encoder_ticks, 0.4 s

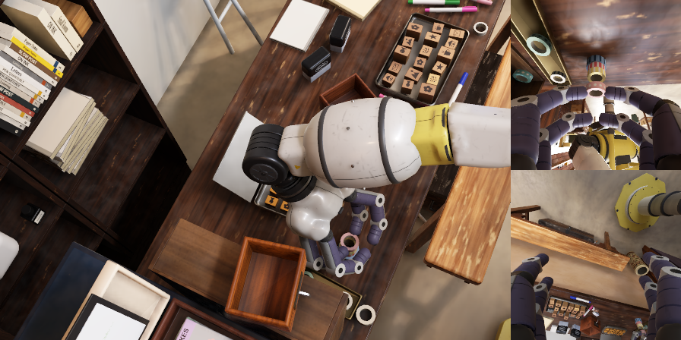R joints 119 28 -82 105 -63 93 104, 550 -60 202, 7 16 -98, -93 37 0, 202, tips 29 -117 235, 29 116 235, -29 116 235, -29 -116 235. L joints 132 -4 121 91 -150 -103 65, 470 623 92, -46 -40 -79, 66 -75 0, 30, tips 30 28 210, 29 -28 211, -29 -19 207, -29 19 207. Torso joints 427. Camera 200 794 1279, 40 0 -92, -29 -95 -12
3402,2364,1118,3242,1336,3110,3230,202,29,-117,235,29,116,235,-29,116,235,-29,-116,235,3547,2008,3420,3079,346,875,2791,30,30,28,210,29,-28,211,-29,-19,207,-29,19,207,427

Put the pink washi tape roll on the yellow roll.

3402,2364,1118,3242,1336,3109,3230,202,29,-117,235,29,116,235,-29,116,235,-29,-116,235,3544,2007,3420,3079,347,878,2790,16,30,25,209,29,-23,209,-29,-23,209,-29,22,209,427
